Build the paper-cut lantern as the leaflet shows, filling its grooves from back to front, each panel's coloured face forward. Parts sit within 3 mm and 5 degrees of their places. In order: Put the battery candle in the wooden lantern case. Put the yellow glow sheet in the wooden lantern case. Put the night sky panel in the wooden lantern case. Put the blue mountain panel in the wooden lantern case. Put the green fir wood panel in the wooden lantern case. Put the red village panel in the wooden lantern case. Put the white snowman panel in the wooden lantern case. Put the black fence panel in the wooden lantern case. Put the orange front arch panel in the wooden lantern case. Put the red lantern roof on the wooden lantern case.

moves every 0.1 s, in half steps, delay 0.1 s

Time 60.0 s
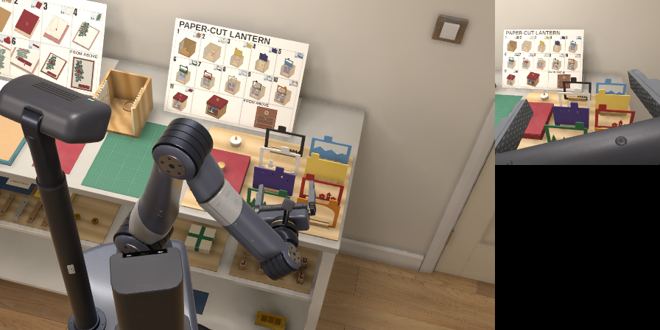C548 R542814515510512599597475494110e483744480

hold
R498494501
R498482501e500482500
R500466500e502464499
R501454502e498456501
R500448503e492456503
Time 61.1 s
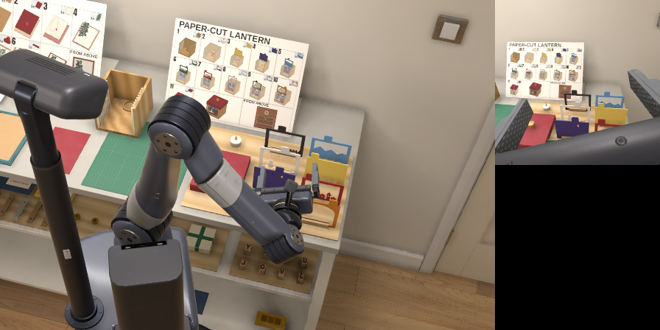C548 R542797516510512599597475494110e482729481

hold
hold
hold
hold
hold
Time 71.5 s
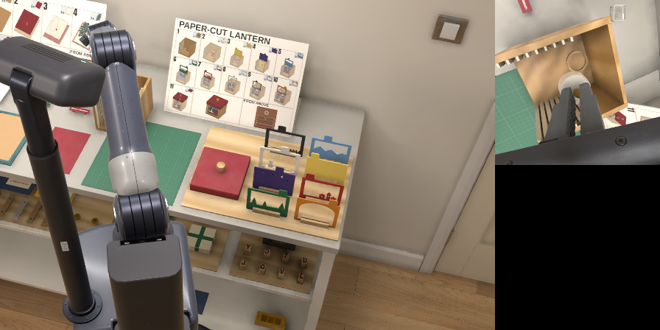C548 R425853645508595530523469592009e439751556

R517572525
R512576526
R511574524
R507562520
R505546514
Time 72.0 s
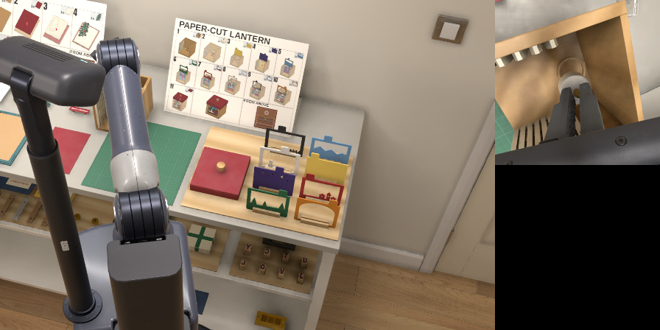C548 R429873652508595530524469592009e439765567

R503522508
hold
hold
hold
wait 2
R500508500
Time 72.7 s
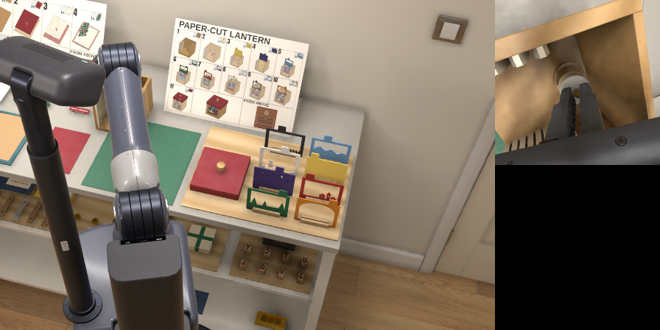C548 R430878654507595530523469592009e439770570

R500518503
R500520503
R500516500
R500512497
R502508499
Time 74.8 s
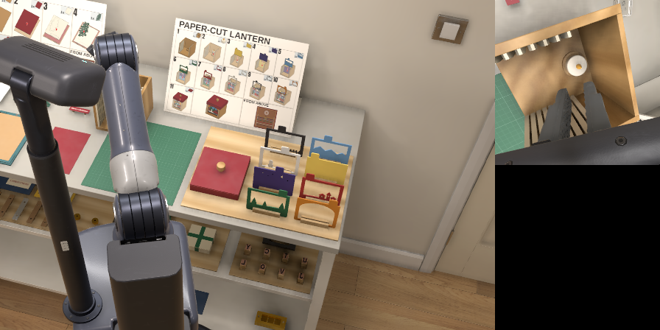C548 R428860647508595531523469592018e440756560

R587474459493500500500
R597492459494500502500
R599498462494500502500
R601500461493500500500
R602500463493500500500
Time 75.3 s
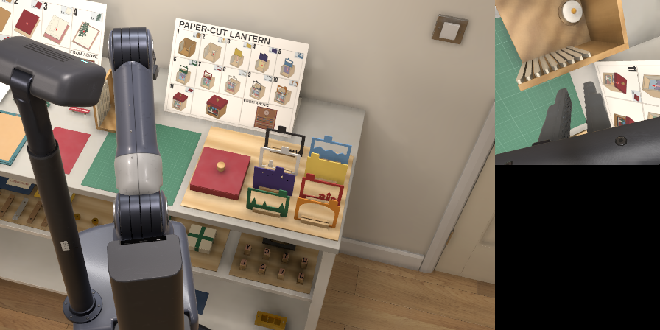C548 R449853636506597525523474594018e451745553

R599500462493500500500
R601500461493500500500
R599500462493500500500
R599498462493500500500
R599500462493500500500
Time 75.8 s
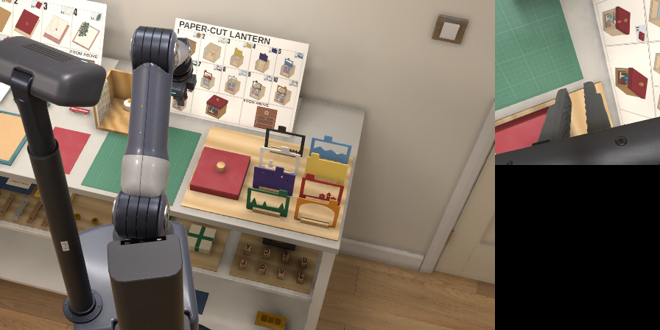C548 R476853625505598519524481595018e465741549

R599500462494500499500
R599500462494500499500
R599500462493500500500
R599500462493500500500
R598500463493500500500
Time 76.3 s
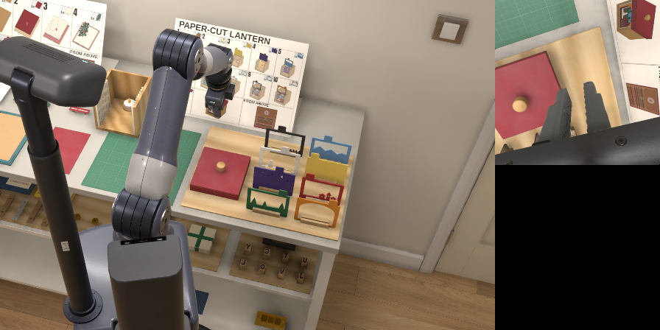C548 R503853614504599513524487596018e478741545

R599500462493500500500
R599500462494500499500
R599500462493500498500
R598500463492500499500
R598500463493500500500
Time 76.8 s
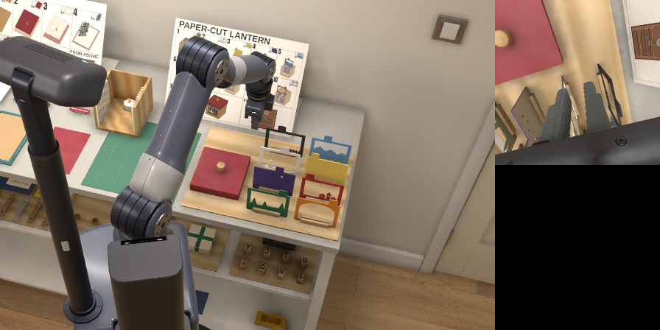C548 R531854603503600506523493597018e491744542

R599500462493500500500
R599500462494500499500
R598504463496500501500
R596510465497500500500
R584512469
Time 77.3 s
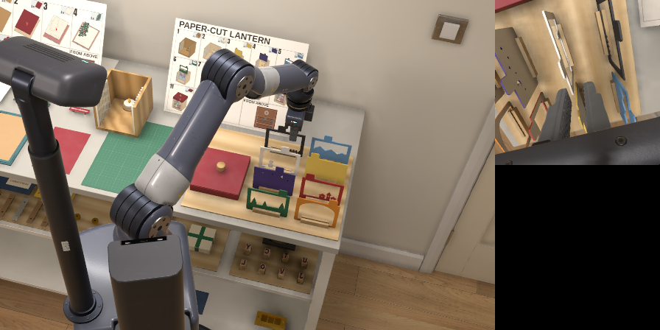C548 R557854592501600500524499597018e505751540

R563510477
R536506485
R515502493
hold
hold
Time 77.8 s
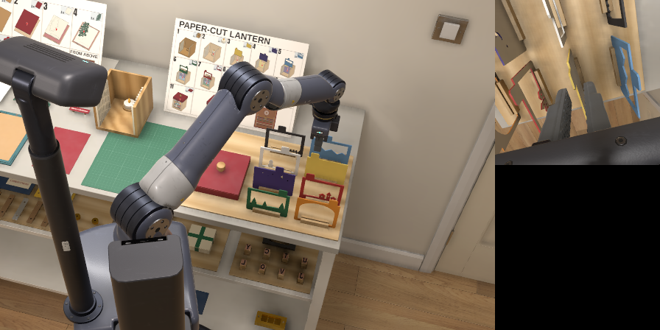C548 R572857586501600500524500597018e514757538

hold
hold
R497498500
R494498499
hold
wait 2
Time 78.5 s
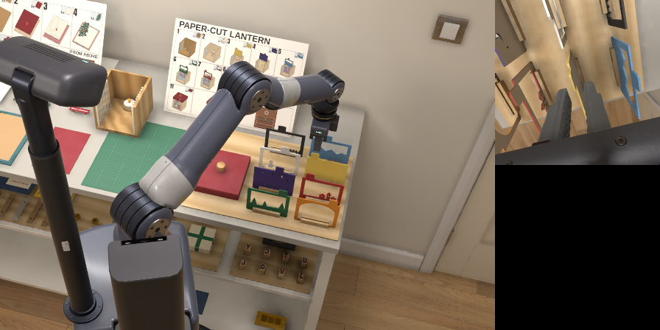C548 R572857587502600500524500597018e513757539

R496516495498500501500
R493534490497500502500
R494536492
R496526495
R498524497
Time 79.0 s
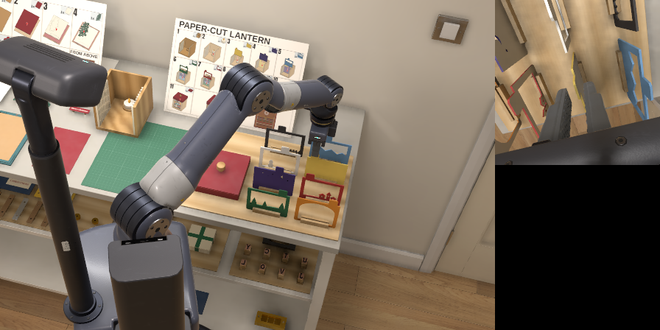C548 R571862586501600498524501597018e514759540

R499520498
R499510498
hold
hold
R499498498500500500483
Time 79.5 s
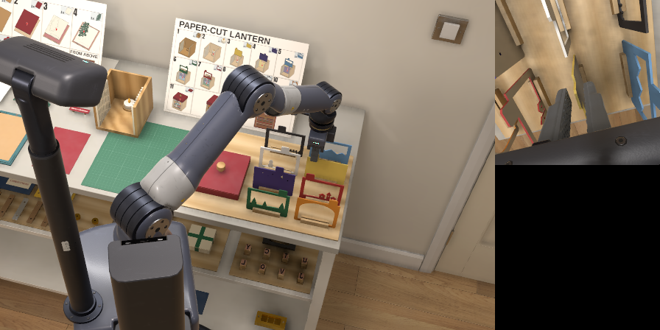C548 R571867585500600498524502597018e516761540

hold
hold
hold
hold
hold
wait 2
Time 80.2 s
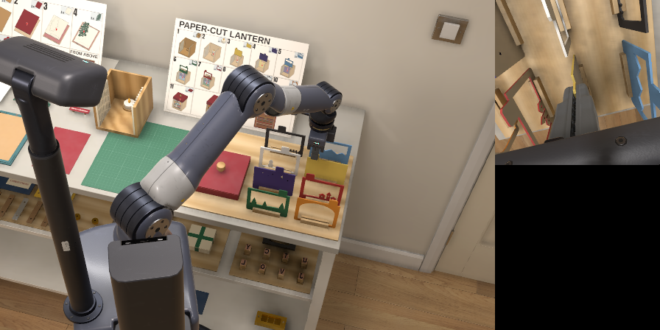C548 R571867585501600498524501597001e516761540

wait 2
R499472498
R499442498
R499412498
R496398501
R485394504
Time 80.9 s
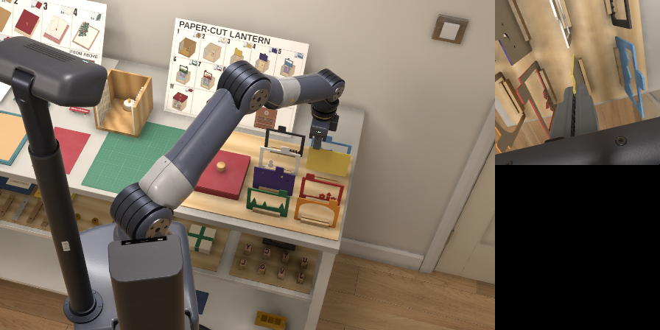C548 R571853585501600498524501597001e513756538

R472398509
R445416520
R419442529
R401470535
R395488537
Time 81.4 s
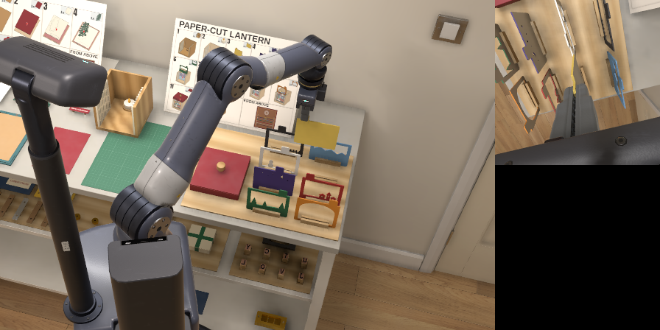C548 R557831591501600498524501597001e502744535

R396496539
R395498540
R396498539501500502500
R395498540
R393498538
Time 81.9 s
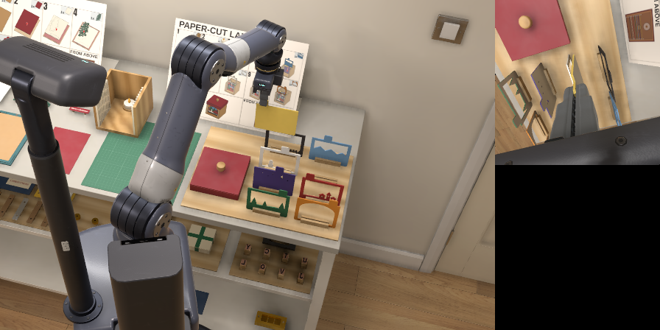C548 R529830603501600499524501597001e488739537

R393498538
R395498540
R395500540
R396500539
R396498539
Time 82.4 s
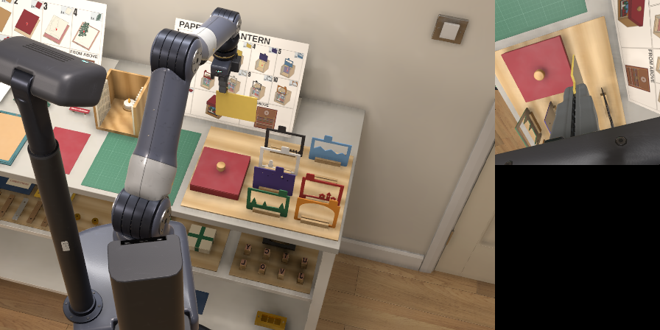C548 R501830615501600499524501597001e476737541

R398498537
R396498539
R398498537
R399498539
R396498539
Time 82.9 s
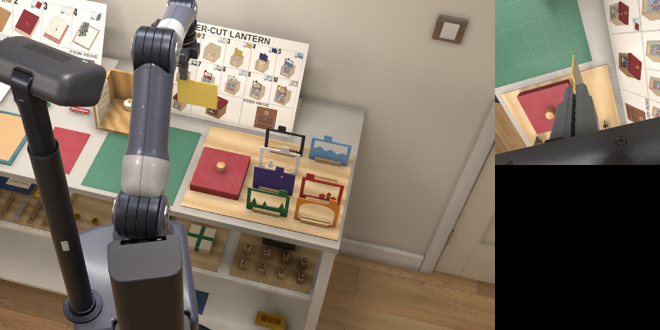C548 R472830627502600499524501597001e464740548

R396498539
R396498539
R398498537
R398498537
R399498539
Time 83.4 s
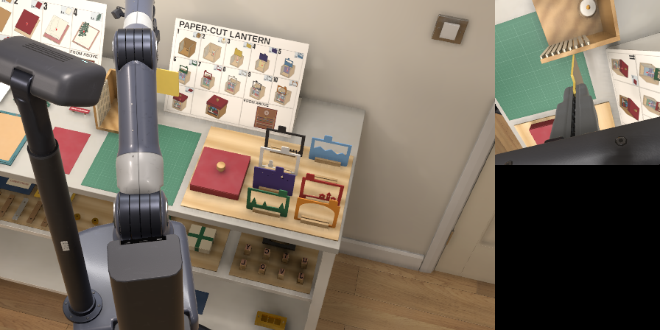C548 R444830639502600499524500597001e452749556

R399502539
R403506538
R422508529
R445506520
R473502511
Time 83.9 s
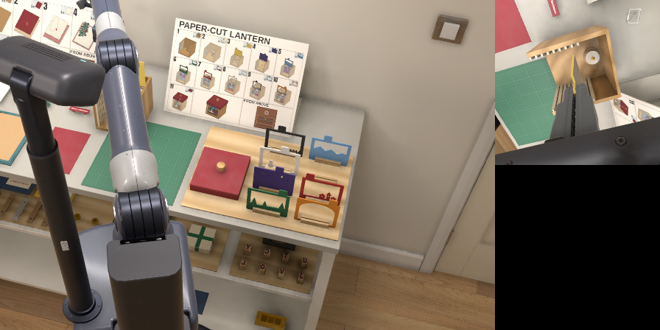C548 R419832650502600499524500597001e439765567

hold
hold
hold
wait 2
R505500496
hold
